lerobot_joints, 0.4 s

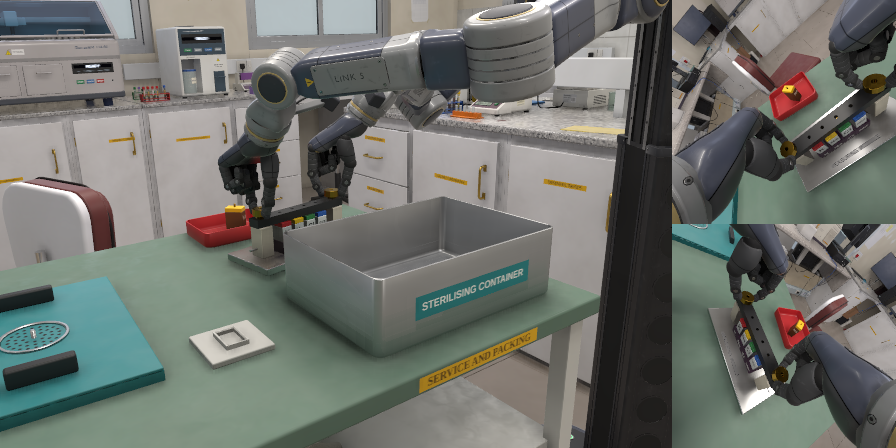R joints -3 51 -66 83 11 -93 72, 504 66 97, 0 1 -100, 100 -9 0, 10, tips 14 29 124, 15 63 125, 7 45 63, -10 42 56, -22 42 51. L joints 41 74 -89 64 95 -52 -34, 616 182 97, -1 1 -100, -64 77 1, 10, tips 16 -30 124, 15 -65 125, 7 -44 63, -10 -42 56, -22 -41 51. Torso joints 674. Base. Camera 463 1079 347, 3 -95 -30, -100 -2 -3
{"right_j1.pos": -2.5, "right_j2.pos": 51.0, "right_j3.pos": -65.9, "right_j4.pos": 83.4, "right_j5.pos": 10.9, "right_j6.pos": -93.0, "right_j7.pos": 71.7, "right_grip.pos": 11, "right_thumb_x.pos": 13.8, "right_thumb_y.pos": 28.6, "right_thumb_z.pos": 124.2, "right_index_x.pos": 15.3, "right_index_y.pos": 63.3, "right_index_z.pos": 125.4, "right_middle_x.pos": 6.9, "right_middle_y.pos": 44.9, "right_middle_z.pos": 62.6, "right_ring_x.pos": -10.2, "right_ring_y.pos": 42.1, "right_ring_z.pos": 56.3, "right_little_x.pos": -21.9, "right_little_y.pos": 41.7, "right_little_z.pos": 51.0, "left_j1.pos": 40.8, "left_j2.pos": 74.5, "left_j3.pos": -89.1, "left_j4.pos": 63.9, "left_j5.pos": 95.0, "left_j6.pos": -52.0, "left_j7.pos": -33.9, "left_grip.pos": 10, "left_thumb_x.pos": 15.5, "left_thumb_y.pos": -29.9, "left_thumb_z.pos": 124.0, "left_index_x.pos": 15.0, "left_index_y.pos": -64.8, "left_index_z.pos": 125.5, "left_middle_x.pos": 6.9, "left_middle_y.pos": -44.4, "left_middle_z.pos": 62.7, "left_ring_x.pos": -9.6, "left_ring_y.pos": -41.8, "left_ring_z.pos": 56.5, "left_little_x.pos": -21.6, "left_little_y.pos": -41.3, "left_little_z.pos": 51.1, "t1.pos": 674.0, "forward.pos": 0.0, "left.pos": 0.0, "turn_left.pos": 0.0}

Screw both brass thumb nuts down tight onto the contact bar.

{"right_j1.pos": -13.3, "right_j2.pos": 53.3, "right_j3.pos": -59.8, "right_j4.pos": 73.6, "right_j5.pos": 6.9, "right_j6.pos": -105.3, "right_j7.pos": 90.0, "right_grip.pos": 0, "right_thumb_x.pos": 17.7, "right_thumb_y.pos": 42.2, "right_thumb_z.pos": 120.4, "right_index_x.pos": 17.2, "right_index_y.pos": 50.3, "right_index_z.pos": 121.3, "right_middle_x.pos": 6.9, "right_middle_y.pos": 45.3, "right_middle_z.pos": 62.3, "right_ring_x.pos": -10.7, "right_ring_y.pos": 42.6, "right_ring_z.pos": 55.8, "right_little_x.pos": -21.7, "right_little_y.pos": 42.1, "right_little_z.pos": 51.2, "left_j1.pos": 34.1, "left_j2.pos": 73.6, "left_j3.pos": -82.4, "left_j4.pos": 48.9, "left_j5.pos": 106.6, "left_j6.pos": -67.2, "left_j7.pos": -66.9, "left_grip.pos": 0, "left_thumb_x.pos": 15.4, "left_thumb_y.pos": -41.2, "left_thumb_z.pos": 121.0, "left_index_x.pos": 17.2, "left_index_y.pos": -50.9, "left_index_z.pos": 121.5, "left_middle_x.pos": 6.9, "left_middle_y.pos": -44.4, "left_middle_z.pos": 62.7, "left_ring_x.pos": -10.2, "left_ring_y.pos": -42.3, "left_ring_z.pos": 56.0, "left_little_x.pos": -21.3, "left_little_y.pos": -41.2, "left_little_z.pos": 51.0, "t1.pos": 674.3, "forward.pos": -0.1, "left.pos": 0.0, "turn_left.pos": 0.0}
